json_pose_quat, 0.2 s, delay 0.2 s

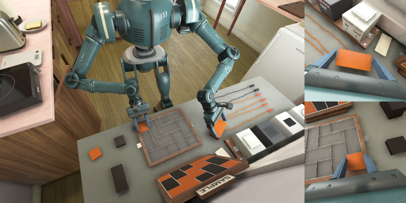R 474 -133 33, 64 8 -77, 14 -99 1, 48. L 583 258 48, 52 41 -75, 61 -79 -1, 110. Base. Camera 807 -175 739, -55 15 -82, 25 97 1
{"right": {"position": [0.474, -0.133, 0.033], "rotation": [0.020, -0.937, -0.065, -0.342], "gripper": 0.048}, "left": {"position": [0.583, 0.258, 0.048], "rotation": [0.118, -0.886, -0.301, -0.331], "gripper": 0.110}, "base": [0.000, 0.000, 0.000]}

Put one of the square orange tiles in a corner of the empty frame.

{"right": {"rotation": [0.020, -0.938, -0.065, -0.341], "gripper": 0.063}, "left": {"position": [0.584, 0.258, 0.047], "gripper": 0.094}}
